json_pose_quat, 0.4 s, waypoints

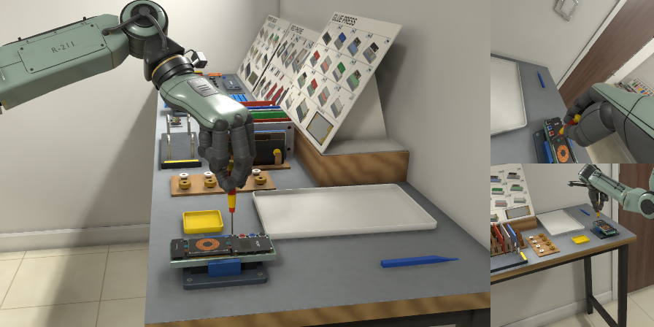R 591 -173 138, 5 -13 -99, 31 -94 14, 1, tips 21 45 148, 31 67 150, 8 63 149, -14 51 70. Base. Camera 245 -787 425, 49 80 -35, 85 -52 0
{"arm": {"position": [0.591, -0.173, 0.138], "rotation": [0.067, 0.985, 0.159, 0.013], "gripper": 0.001, "thumb": [0.021, 0.045, 0.148], "index": [0.031, 0.067, 0.150], "middle": [0.008, 0.063, 0.149], "ring": [-0.014, 0.051, 0.070]}, "base": [0.000, 0.000, 0.000]}

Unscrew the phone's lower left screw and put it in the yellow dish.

{"arm": {"position": [0.588, -0.175, 0.136], "rotation": [0.059, 0.913, 0.403, 0.033], "gripper": 0.000, "thumb": [0.022, 0.051, 0.147], "index": [0.030, 0.061, 0.149]}}
